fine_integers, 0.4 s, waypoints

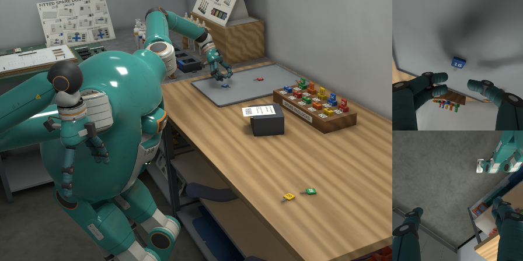R 202 -464 254, 0 0 -100, 0 100 0, 126, tips 0 -75 146, 12 74 147, -12 74 147. L 178 704 42, 57 -28 -77, 25 95 -17, 31, tips 0 25 130, 12 -24 131, -12 -24 131. Base. Camera 807 -1254 818, -34 83 -45, 94 34 -8
20239,-46391,25383,-5,-31410,-3,12610,0,-7490,14558,1152,7365,14673,-1152,7365,14673,17786,70415,4171,2405,24661,-3175,3141,0,2470,12984,1152,-2380,13112,-1151,-2382,13069,0,0,0

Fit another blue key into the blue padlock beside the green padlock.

20243,-46407,25395,-2,-31410,-4,12610,0,-7487,14559,1152,7360,14675,-1151,7360,14675,17424,70462,3221,2302,24685,-3245,3159,0,2488,12988,1152,-2389,13104,-1152,-2391,13061,20,-14,1
